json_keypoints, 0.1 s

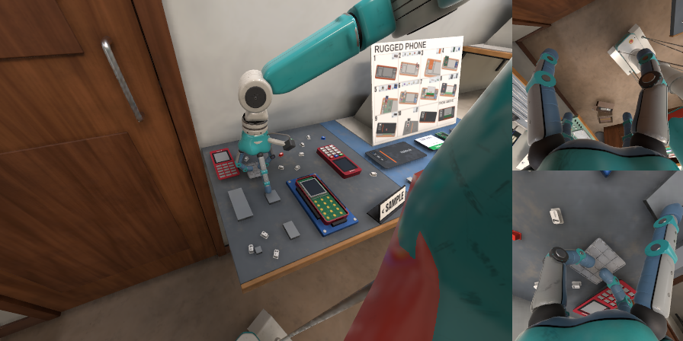R 408 -328 809, -2 1 -100, 42 91 1, 13, tips 0 -14 111, 94 0 111, 0 13 111, -95 0 110. L 452 199 1199, 0 0 -100, 0 -100 0, 126, tips 0 73 123, 73 0 123, 0 -73 123, -73 0 123. Base. Head -45 43. Camera 135 -59 1163, 52 -52 -68, -71 -71 0
{"right": {"points": [409.9, -329.3, 929.0, 400.9, -342.8, 809.0, 414.9, -312.5, 809.2], "thumb": [0.0, -14.1, 111.2], "index": [93.6, 0.0, 110.9], "middle": [0.0, 12.7, 111.0], "ring": [-94.7, 0.0, 109.9]}, "left": {"points": [452.6, 199.6, 1318.7, 452.3, 126.4, 1198.8, 452.2, 272.5, 1198.6], "thumb": [0.0, 72.7, 123.1], "index": [72.8, 0.0, 123.1], "middle": [0.0, -72.8, 123.1], "ring": [-72.8, 0.0, 123.1]}, "base": [0.0, 0.0, 0.000], "head": [-0.784, 0.751]}

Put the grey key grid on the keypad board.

{"right": {"points": [410.6, -329.3, 929.6, 402.1, -341.7, 809.6, 415.1, -313.5, 809.8], "thumb": [0.0, -13.6, 111.3], "index": [94.7, 0.0, 110.3], "middle": [0.0, 11.6, 110.1], "ring": [-92.8, 0.0, 110.8]}, "left": {"points": [452.7, 199.7, 1318.7, 452.4, 126.5, 1198.7, 452.3, 272.6, 1198.6]}, "base": [0.1, 0.0, 0.000]}
